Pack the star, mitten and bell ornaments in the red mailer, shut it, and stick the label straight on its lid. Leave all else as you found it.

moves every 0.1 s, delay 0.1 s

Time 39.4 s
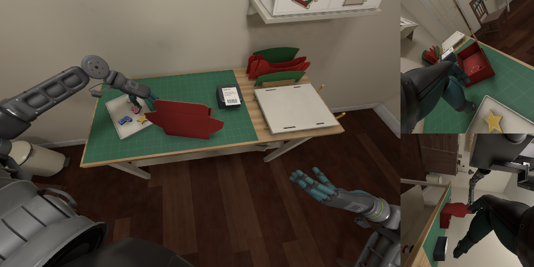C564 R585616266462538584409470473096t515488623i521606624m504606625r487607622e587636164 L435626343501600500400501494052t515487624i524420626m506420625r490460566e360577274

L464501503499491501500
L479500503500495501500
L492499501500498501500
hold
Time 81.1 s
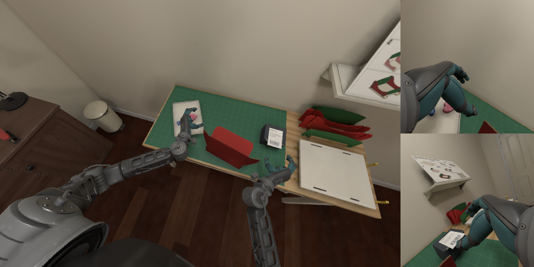C564 R586652288527541587593467487071t515504624i523590625m506590625r490540566e557648160 L495652345566541563554533422072t515497624i524410625m507410625r490460566e394638260

R463494473505500501500e486495475 L491494455500501495500e482496479
R458497483506499503500e483497483 L502497455500501494500e492501478
R456499491506498504500 L511499456500502493500e501506480
R462499497505498503500 L514499463499502493500e504507483
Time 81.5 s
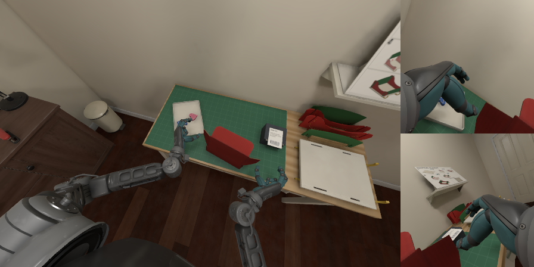C564 R570650276526536590594470484071t515504624i523590625m506590625r490540566e551646150 L491650326569536563556530422072t515497624i524410625m507410625r490460566e386636251

R471500498504498502500 L511499472499501495500
R484500499 L506500485500501497500
hold
R499500501 L501500500
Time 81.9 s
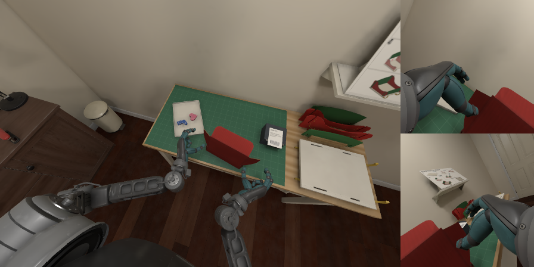C564 R557649275523532592595474485071t515504624i523590625m506590625r490540566e545646148 L495649313572531562556525421072t515497624i524410625m507410625r490460566e387638246

hold
R499501501501499501500 L501501500499501500500
R496501506502492504500 L507502498498508497500
R492502511504485506500 L514502496497515494500
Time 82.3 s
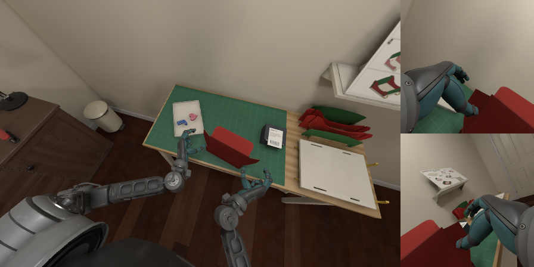C564 R557649275522531592596475485071t515504624i523590625m506590625r490540566e545646149 L496649313573531561556524421072t515497624i524410625m507410625r490460566e387638246

R490502515504484506500 L518503495496515494500
R488502516503488505500 L520503495497511496500
R488501516501500501500 L519502496500500499500
R490501515499510497500 L517501498502490502500
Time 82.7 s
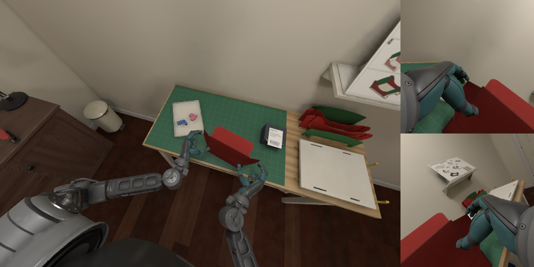C564 R552650281501527596599483504071t515504624i523590625m506590625r490540566e552646149 L503650311585527544541517410072t515497624i524410625m507410625r490460566e385636249

R493501514498511497500 L515501501501489503500e532519491
R498501514499506498500e493506523 L515500504501493502500e525512499
R499499515500500500500e507503516 L514500506500500500500
R499499513500495502500 L513499504499506498500
